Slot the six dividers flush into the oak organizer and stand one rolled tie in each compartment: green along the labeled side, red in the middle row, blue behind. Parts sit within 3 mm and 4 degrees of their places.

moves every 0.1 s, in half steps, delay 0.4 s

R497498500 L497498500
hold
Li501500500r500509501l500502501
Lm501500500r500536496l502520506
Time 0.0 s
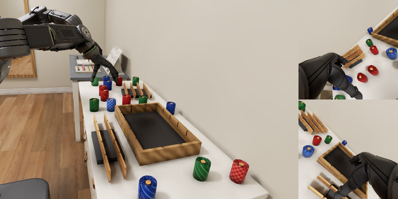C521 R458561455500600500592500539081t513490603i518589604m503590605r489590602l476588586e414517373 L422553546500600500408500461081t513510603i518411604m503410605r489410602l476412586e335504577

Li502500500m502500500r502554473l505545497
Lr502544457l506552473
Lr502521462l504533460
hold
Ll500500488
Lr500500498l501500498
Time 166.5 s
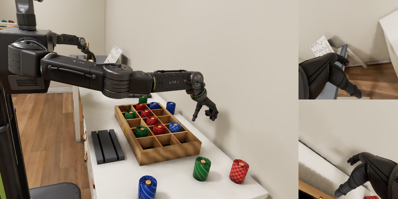C521 R571590432500600500596500527078t513494605i520585605m505585605r491534556l482533550e483543389 L388590660500600500444500417078t512506605i520415605m506416606r491466555l482467550e345537573

B501438500
B501444500
B501452500
B501462500
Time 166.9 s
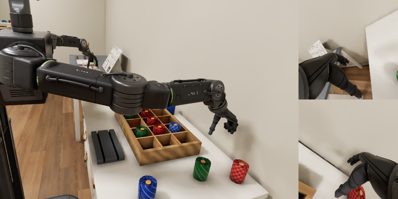C521 R582590406500600500596500527078t513494605i520585605m505585605r491534556l482533550e493543363 L399590634500600500444500417078t512506605i520415605m506416606r491466555l482467550e355537547

B501473500
B501485500
hold
hold
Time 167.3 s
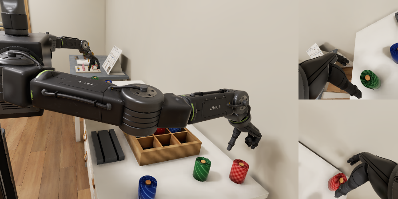C521 R589590388500600500596500527078t513494605i520585605m505585605r491534556l482533550e500543347 L406589615500600500444500417078t512506605i520415605m506416606r491466555l482467550e362537531

hold
hold
hold
hold
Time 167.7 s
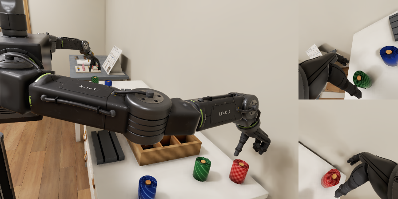C521 R591590383500600500596500528078t513494605i520585605m505585605r491534556l482533550e503543340 L408590611500600500444500417078t512506605i520415605m506416606r491466555l482467550e365537524

hold
hold
R497526503t500501500i500498500m500497500 L497526500t500498500i500502500m500501500
R498552504t500504500i500495500m500494500 L497554500t500496500i500505500m500504500
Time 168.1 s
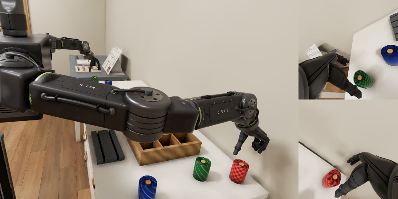C521 R591590383500600500596500527078t513494605i520585605m505585605r491534556l482533550e503543340 L408590611500600500444500417078t512506605i520415605m506416606r491466555l482467550e365537524

R498578504t500504500 L497576500t500496500
R498582501t500504500i500496500m500494501 L499582498t500496500i500504500m500504500
R497568500t500504500i500496500m500495501 L499566498t500496500i500504500m500504500
R497548497t500504500m500497500 L496544498t500496500i500504500m500504500
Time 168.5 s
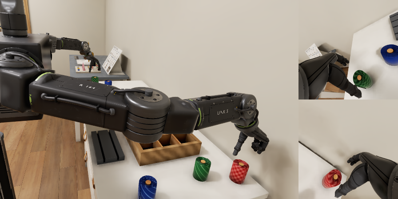C521 R591593384500600500596500528074t513496605i520582606m505582605r491534556l482533550e503545341 L408593611500600500444500417074t513504605i520418606m506417606r491466555l482467550e366538525

Rt500502500i500501500m500500499 L497522497t500499500i500501500m500501500
R497510497t500506500i500497500m500496499r500500499 Lt500490500i500504500m500505499r500500499l501500499
Rt500501500i500499500m500499500r501500500 Lt500499500i500501500m500501500r500501500l501500500
Rt500506500i500497500m500496500r500500499 Lt500489500i500506500m500506499r500500499l501500499
